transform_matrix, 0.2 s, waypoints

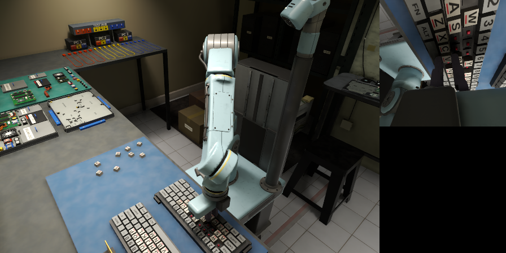R 333 239 905, -1 0 -100, 100 -1 -1, 15. Camera 672 555 1508, -52 -65 -56, -78 62 1
matrix: 0.008 1.000 -0.009 0.333 1.000 -0.008 -0.002 0.239 -0.002 -0.009 -1.000 0.905; gripper: 0.015

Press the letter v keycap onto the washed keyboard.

matrix: 0.007 1.000 -0.002 0.333 1.000 -0.008 -0.007 0.240 -0.007 -0.002 -1.000 0.904; gripper: 0.030
